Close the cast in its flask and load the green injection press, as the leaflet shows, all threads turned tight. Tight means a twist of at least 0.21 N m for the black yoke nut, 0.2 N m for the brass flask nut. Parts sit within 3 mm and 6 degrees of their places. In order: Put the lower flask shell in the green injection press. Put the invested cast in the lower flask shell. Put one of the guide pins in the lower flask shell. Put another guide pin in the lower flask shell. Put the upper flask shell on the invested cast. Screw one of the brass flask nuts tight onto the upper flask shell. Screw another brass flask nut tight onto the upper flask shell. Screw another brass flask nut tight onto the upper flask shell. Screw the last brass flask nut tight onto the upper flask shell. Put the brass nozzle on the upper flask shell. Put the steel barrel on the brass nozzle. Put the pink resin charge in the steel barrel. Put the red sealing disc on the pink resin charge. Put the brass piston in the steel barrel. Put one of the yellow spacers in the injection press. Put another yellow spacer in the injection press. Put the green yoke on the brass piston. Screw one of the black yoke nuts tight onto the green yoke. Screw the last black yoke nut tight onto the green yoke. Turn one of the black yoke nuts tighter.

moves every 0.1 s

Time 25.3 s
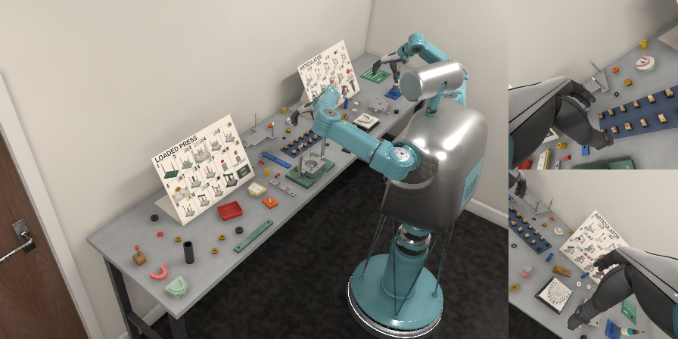C540 R649771739500600500423500564096t515488623i521606624m504606625e727765731 L555810697500600500592500460070t515495625i521411626m504410625e564750615

hold
hold
B502499500
B508494499
B518486499
L499501502 B529477498
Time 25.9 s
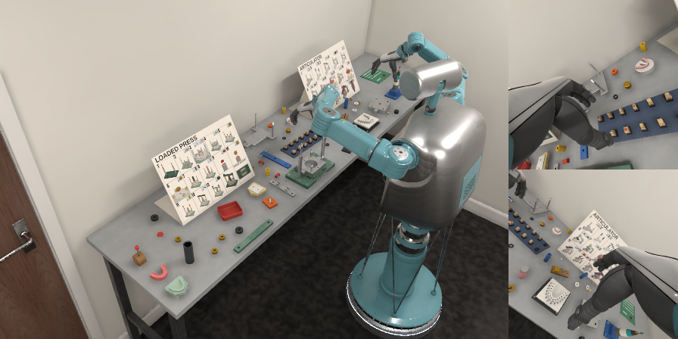C540 R649771743500600500423500564096t515488623i521606624m504606625e726765736 L554809701500600501592500460070t515495625i521411626m504410625e563751620

B538470497
B544466497
B548464497
B548464497
B546465497
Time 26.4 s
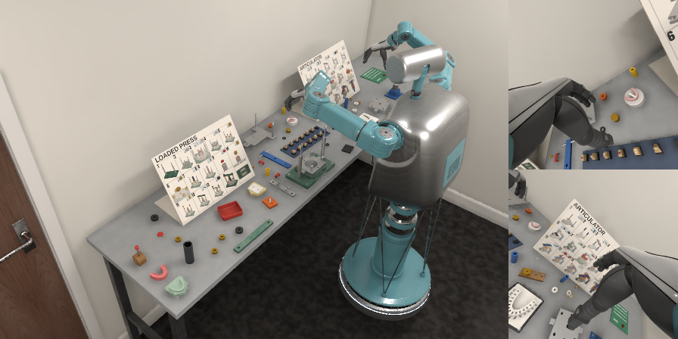C540 R644771774500600500424500565096t515488623i521606624m504606625e721765765 L549810733500600500591500459070t515495625i521411626m504410625e557751651

B541469497
B533474498
B524481498
B514489499
hold
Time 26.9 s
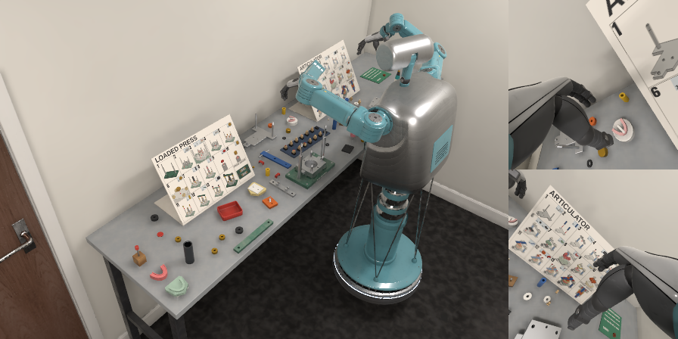C540 R641771795500600500424500565096t515488623i521606624m504606625e718765785 L545810755500600500591500458070t515495625i521411626m504410625e553751672

hold
hold
hold
hold
hold
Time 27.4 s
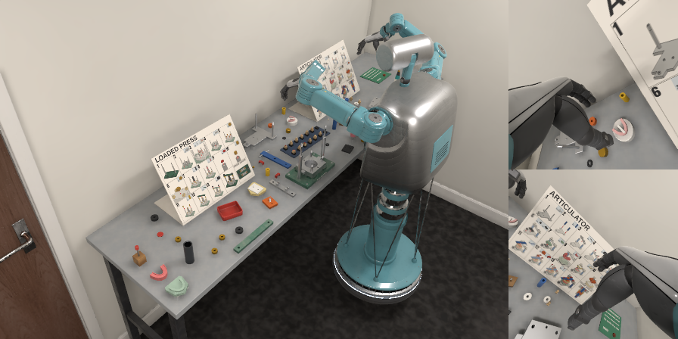C540 R641771794500600500424500565096t515488623i521606624m504606625e718765784 L545810754500600500591500458070t515495625i521411626m504410625e553751672

hold
L500511499500498500500
L500523499500497500500
L500533499500497500500
L499535499500497500500
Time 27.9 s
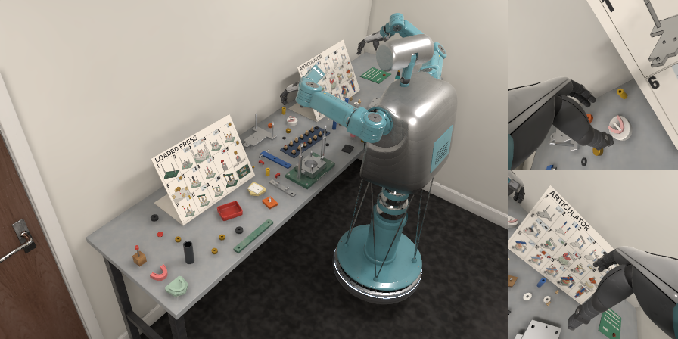C540 R641771794500600500424500565096t515488623i521606624m504606625e718765785 L545818754500600500592500461070t515495625i521411626m504410625e553755673

L500530500
L500520500500499500500
L500509500
L500503500
hold
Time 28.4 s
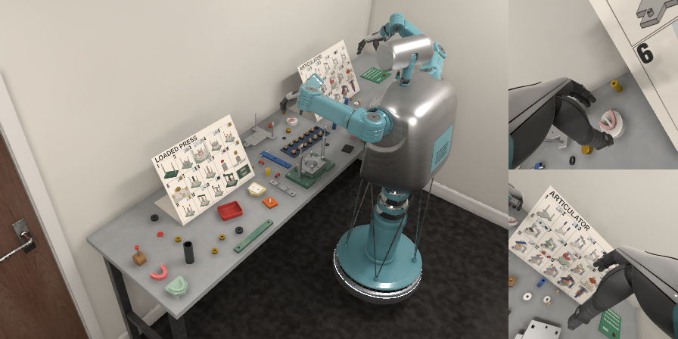C540 R641771794500600500424500565096t515488623i521606624m504606625e718765785 L545827753500600500593500463070t515495625i521411626m504410625e554761674

hold
hold
L500512500e502503502
L500524500
L500528500
L500524500
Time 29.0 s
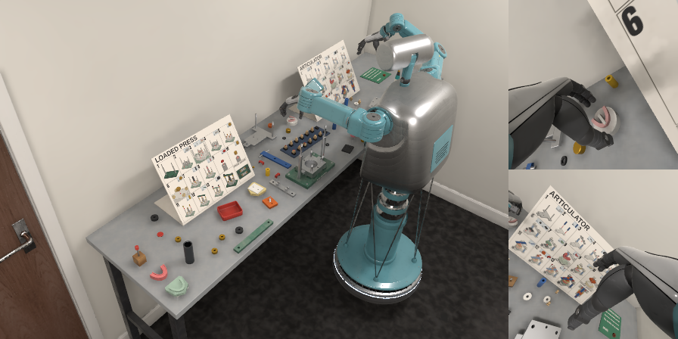C540 R641771794500600500424500565096t515488623i521606624m504606625e718765785 L545835754500600500593500463070t515495625i521411626m504410625e555765675

L500517500
L500511500
L500505500
hold
hold
